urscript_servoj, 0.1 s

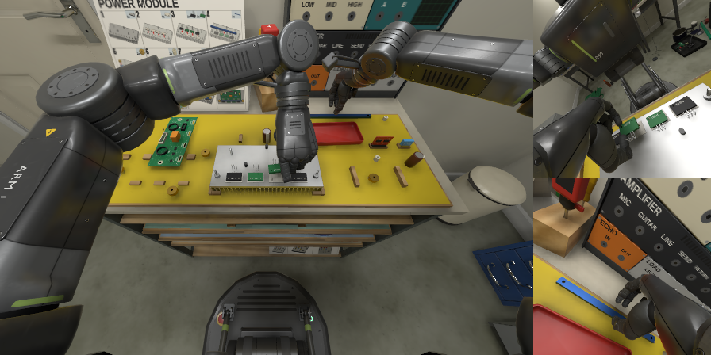R joints 121 39 -113 84 77 -55 52, 674 -220 54, 0 0 -100, 100 0 0, 23, tips 15 28 124, 24 66 126, 6 66 125, -10 40 66, -21 39 60. L joints 108 5 -87 76 131 -102 -99, 416 -41 74, 0 -1 -100, 100 9 0, 8, tips 18 -31 106, 18 -63 108, 7 -44 63, -10 -42 56, -22 -42 51. Torso joints 149. Base. Head 0 45. Camera 181 -2 410, 54 0 -84, 0 -100 0
servoj([2.1165, 0.6771, -1.9748, 1.4606, 1.3475, -0.9554, 0.9064]) # right
rq_move(194) # right
set_thumb([0.015, 0.028, 0.124]) # right
set_index([0.024, 0.066, 0.126]) # right
set_middle([0.006, 0.066, 0.125]) # right
set_ring([-0.010, 0.040, 0.066]) # right
set_little([-0.021, 0.039, 0.060]) # right
servoj([1.8778, 0.0952, -1.5209, 1.3181, 2.2844, -1.7771, -1.7282]) # left
rq_move(234) # left
set_thumb([0.018, -0.031, 0.106]) # left
set_index([0.018, -0.063, 0.108]) # left
set_middle([0.007, -0.044, 0.063]) # left
set_ring([-0.010, -0.042, 0.056]) # left
set_little([-0.022, -0.042, 0.051]) # left
set_torso([0.149])
set_base([0.000, 0.000, 0.0000])
set_head([0.0002, 0.7854])

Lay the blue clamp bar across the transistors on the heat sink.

servoj([2.1165, 0.6755, -1.9747, 1.4598, 1.3475, -0.9559, 0.9071]) # right
set_ring([-0.010, 0.040, 0.067]) # right
servoj([1.8522, 0.0693, -1.5361, 1.3204, 2.2511, -1.7964, -1.7927]) # left
rq_move(255) # left
set_thumb([0.017, -0.035, 0.104]) # left
set_index([0.019, -0.056, 0.105]) # left
set_middle([0.007, -0.045, 0.063]) # left
set_ring([-0.010, -0.043, 0.055]) # left
set_base([0.000, 0.000, -0.0001])
